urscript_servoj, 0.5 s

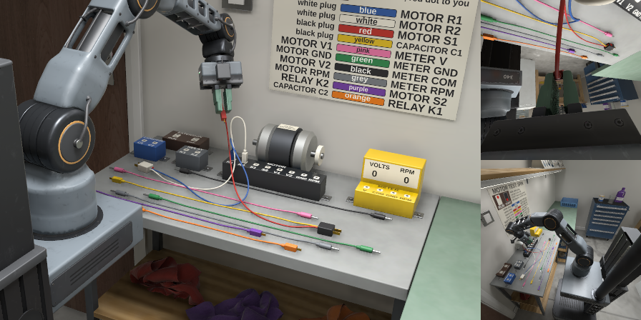R joints 5 38 80 -21 86 -37, 518 -108 1016, -40 -33 -85, 61 -79 1, 11. Torso joints 517. Base. Camera -698 -709 1492, 83 38 -41, 43 -90 3
servoj([0.0878, 0.6688, 1.3962, -0.3687, 1.4944, -0.6378])
rq_move(226)
set_torso([0.517])
set_base([0.000, 0.000, 0.0000])

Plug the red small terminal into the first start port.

servoj([0.3047, 0.6415, 1.4382, -0.2001, 1.0515, -1.4950])
rq_move(255)
set_base([0.000, 0.000, -0.0004])
